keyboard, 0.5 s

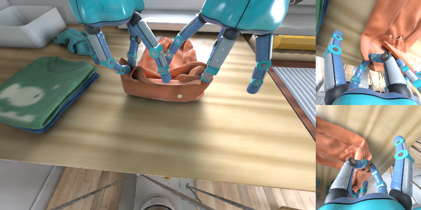R 86 133 157, -7 100 -4, -42 -7 -90, 1, tips 0 -6 120, 75 0 122, 0 8 121, -75 0 122. L -55 133 172, 6 100 -6, 43 3 90, 0, tips 0 9 121, 75 0 122, 0 -4 118, -75 0 122. Base. Head 0 56. Camera 239, 0 83 56, 100 0 0

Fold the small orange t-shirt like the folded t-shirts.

R> d3 r19 w37 i1 j1 x1 L> d3 r19 w38 i1 l1
